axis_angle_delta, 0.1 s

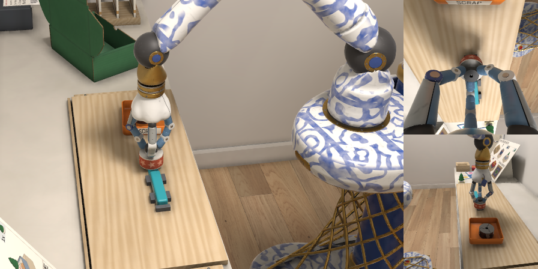R 533 -135 75, 0 0 -100, -65 76 0, 24, tips 0 -19 146, 18 11 146, -18 9 146. Base. Camera 1024 992 1019, -39 -70 -59, -89 45 5

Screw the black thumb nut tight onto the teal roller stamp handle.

position: 0.0 0.0 0.0; rotation: -0.03 -0.44 -0.90 0.1; gripper: 0.9; thumb: 0.0 0.8 -0.3; index: -1.1 -0.7 -0.5; middle: 1.2 -0.6 -0.6
base: 0.0 0.0 0.0
